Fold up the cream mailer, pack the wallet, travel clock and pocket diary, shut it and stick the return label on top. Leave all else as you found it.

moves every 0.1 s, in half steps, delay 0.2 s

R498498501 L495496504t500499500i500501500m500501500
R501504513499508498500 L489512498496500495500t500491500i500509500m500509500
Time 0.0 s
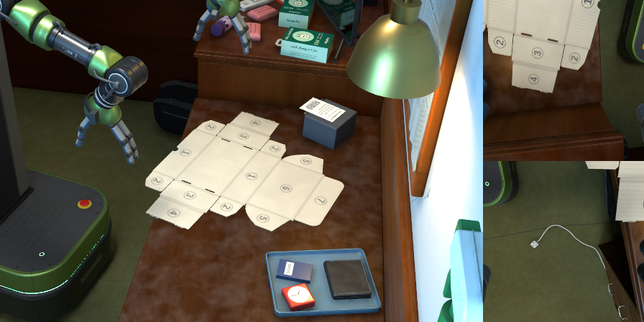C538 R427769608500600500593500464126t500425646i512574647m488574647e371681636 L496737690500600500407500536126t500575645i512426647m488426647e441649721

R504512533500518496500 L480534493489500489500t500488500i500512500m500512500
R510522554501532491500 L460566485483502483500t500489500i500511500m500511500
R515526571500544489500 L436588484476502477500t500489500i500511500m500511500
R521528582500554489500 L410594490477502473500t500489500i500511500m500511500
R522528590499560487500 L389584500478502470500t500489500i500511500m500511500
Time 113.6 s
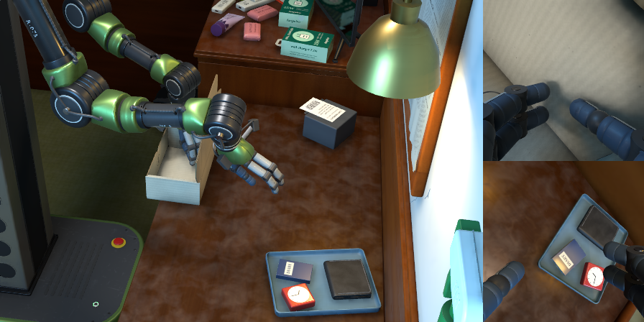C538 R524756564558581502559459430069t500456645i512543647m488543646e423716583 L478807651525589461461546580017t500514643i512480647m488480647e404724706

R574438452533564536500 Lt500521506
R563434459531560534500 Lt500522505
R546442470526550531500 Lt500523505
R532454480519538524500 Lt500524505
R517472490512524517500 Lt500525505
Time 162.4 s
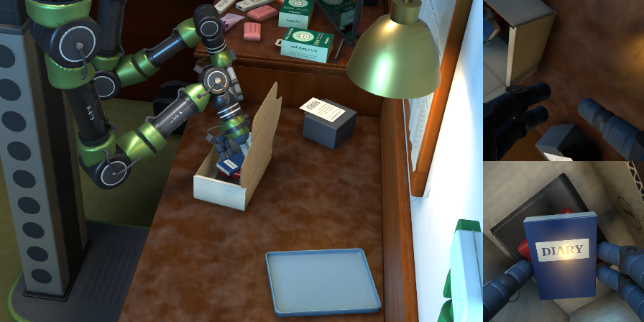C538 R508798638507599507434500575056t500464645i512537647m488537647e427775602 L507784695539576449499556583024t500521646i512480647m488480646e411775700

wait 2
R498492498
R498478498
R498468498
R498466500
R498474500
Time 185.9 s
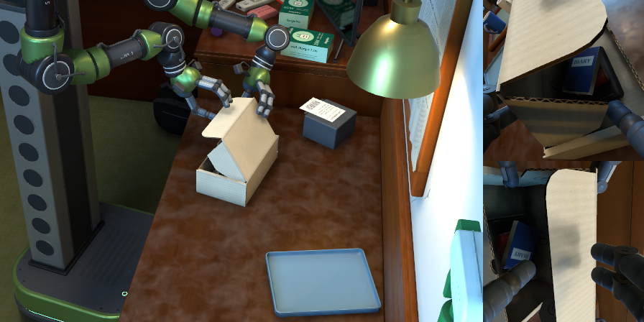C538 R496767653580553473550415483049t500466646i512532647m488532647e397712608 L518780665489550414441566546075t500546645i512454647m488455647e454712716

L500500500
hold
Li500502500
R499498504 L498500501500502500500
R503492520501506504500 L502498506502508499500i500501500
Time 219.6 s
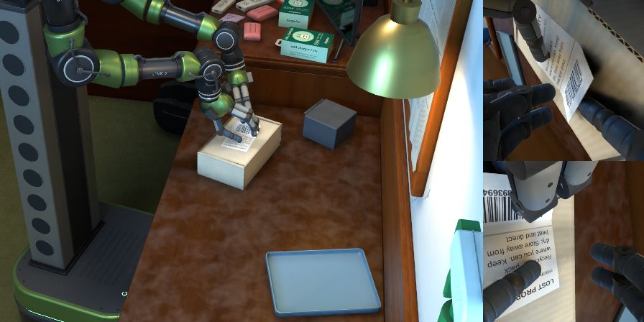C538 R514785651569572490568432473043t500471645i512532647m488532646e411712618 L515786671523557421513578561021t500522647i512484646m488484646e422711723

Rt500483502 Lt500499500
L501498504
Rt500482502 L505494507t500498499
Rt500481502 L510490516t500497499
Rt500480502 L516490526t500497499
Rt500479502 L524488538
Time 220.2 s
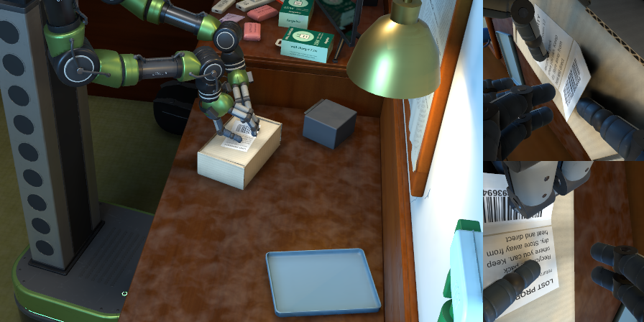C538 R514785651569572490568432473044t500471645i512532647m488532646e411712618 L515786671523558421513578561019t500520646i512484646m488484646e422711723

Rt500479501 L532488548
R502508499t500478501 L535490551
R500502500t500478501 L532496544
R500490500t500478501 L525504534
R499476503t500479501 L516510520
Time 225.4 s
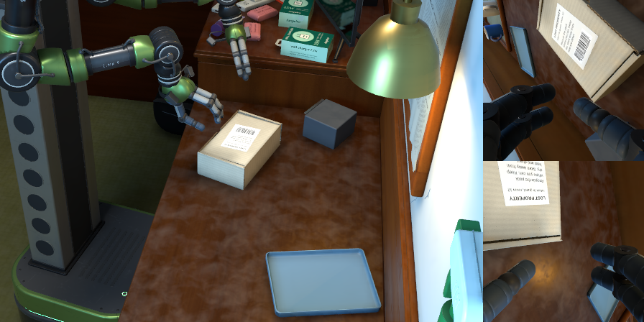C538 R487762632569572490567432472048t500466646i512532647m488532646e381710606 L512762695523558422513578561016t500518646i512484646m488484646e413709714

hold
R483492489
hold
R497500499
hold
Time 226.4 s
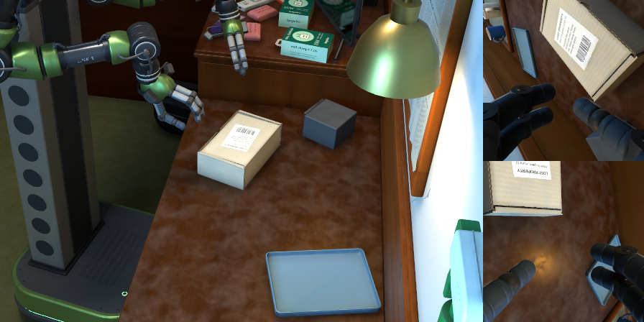C538 R477757626569572490567431472048t500466646i512532647m488532646e367705604 L510760696523558421513578561016t500517646i512484646m488484646e411708712

hold
hold
hold
hold
hold
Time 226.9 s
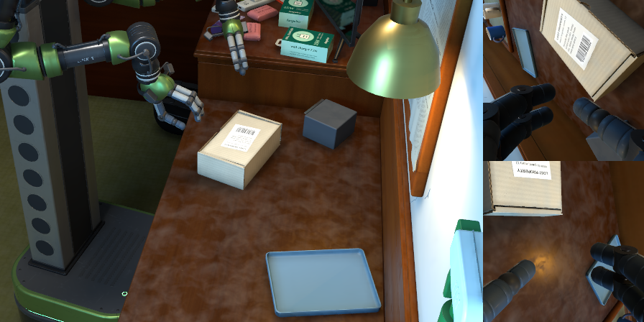C538 R477757626569572490567431472048t500466646i512532647m488532646e367705604 L510760696523558421513578561016t500517646i512484646m488484646e411708712

done
